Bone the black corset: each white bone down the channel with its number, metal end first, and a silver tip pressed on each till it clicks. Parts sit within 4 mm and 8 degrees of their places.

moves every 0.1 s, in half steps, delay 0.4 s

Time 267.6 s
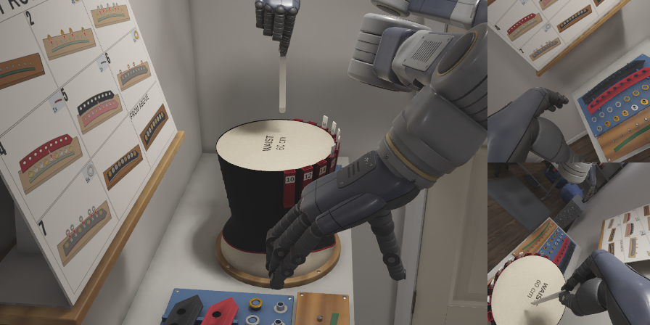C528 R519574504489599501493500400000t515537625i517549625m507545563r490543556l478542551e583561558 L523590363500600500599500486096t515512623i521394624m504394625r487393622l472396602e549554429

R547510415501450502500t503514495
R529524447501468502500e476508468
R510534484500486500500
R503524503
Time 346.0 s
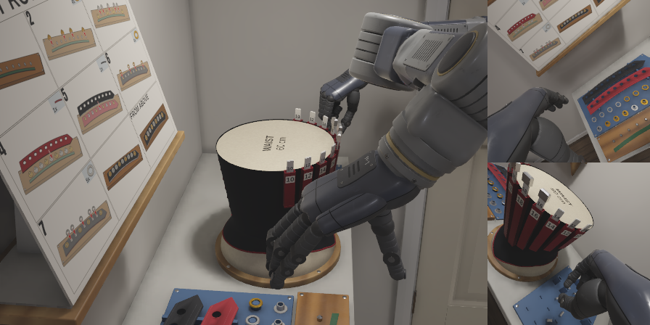C528 R549635543490599495406489468000t515536624i516559624m507544574r490541565l479539559e654588568 L523590363500600500599500486096t515512623i521394624m504394625r487393622l472396602e549554429

R487584519506490495500e460532492
R500558500e482524491
R505530493503498500500
hold
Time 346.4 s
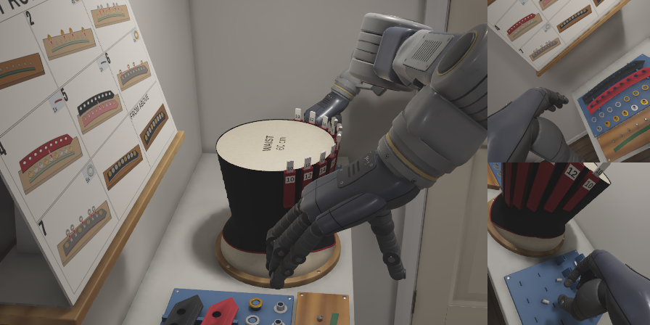C528 R543655556497600497409497458005t515532624i516561625m507544575r490540566l478539560e643596569 L523590363500600500599500486096t515512623i521394624m504394625r487393622l472396602e549554429

hold
hold
R502498499
hold
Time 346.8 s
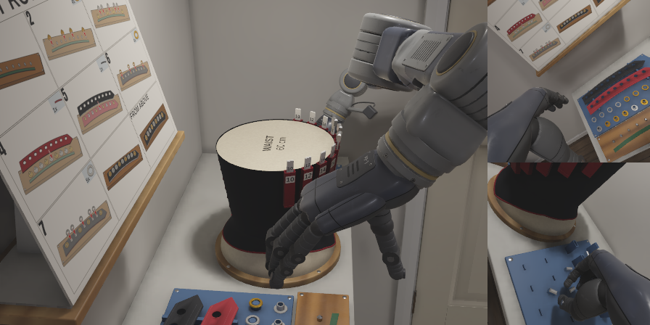C528 R541669558500600500412500453005t515532624i516561625m507544575r490540566l478539560e638601567 L523590363500600500599500486096t515512623i521394624m504394625r487393622l472396602e549554429

hold
R503496497
hold
hold
R502502496
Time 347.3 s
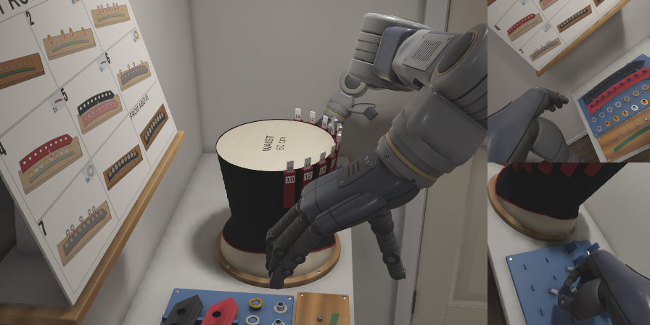C528 R541670558500600500412500453005t515532624i516561625m507544575r490540566l478539560e638601567 L523590363500600500599500486096t515512623i521394624m504394625r487393622l472396602e549554429

R501512492500498500500
R503524487500496500500
R504530489
R505528493
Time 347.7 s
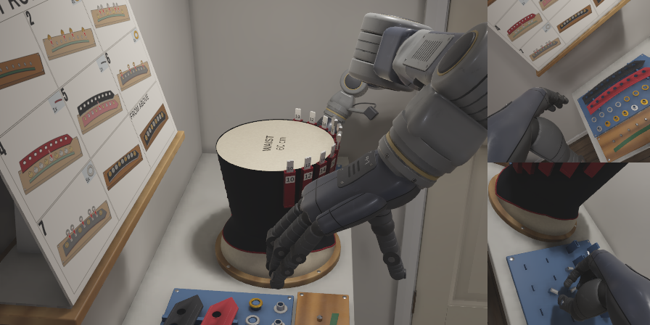C528 R542669558500600500412500453005t515532624i516561625m507544575r490540566l478539560e638601567 L523590363500600500599500486096t515512623i521394624m504394625r487393622l472396602e549554429

R502516496
hold
R502498499
hold
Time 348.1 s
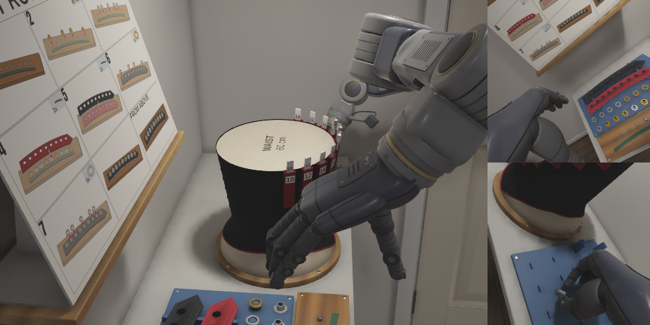C528 R542675556500600500413500451005t515532624i516561625m507544575r490540566l478539560e638604565 L523590363500600500599500486096t515512623i521394624m504394625r487393622l472396602e549554429

hold
R503498500
R503496500
R503496500
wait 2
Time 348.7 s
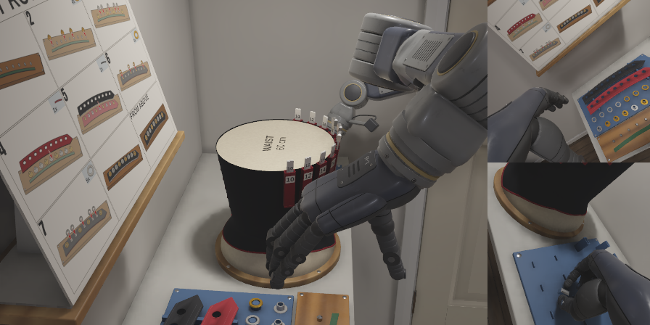C528 R542676556500600500413500451005t515532624i516561625m507544575r490540566l478539560e638605565 L523590363500600500599500486096t515512623i521394624m504394625r487393622l472396602e549554429

Rt500504500i500497500
hold
Rt499504500i500496500
Rt500504500i501496500
Ri501496500
Ri500497500
